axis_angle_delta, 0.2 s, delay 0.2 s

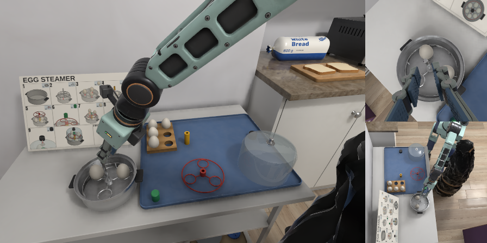R 779 -10 177, 54 -11 -83, -20 -98 0, 24. Base. Camera 485 306 544, 21 -79 -57, -97 -25 0

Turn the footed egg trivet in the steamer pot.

position: 0.1 0.3 -0.7; rotation: -0.06 -0.14 -0.99 4.3
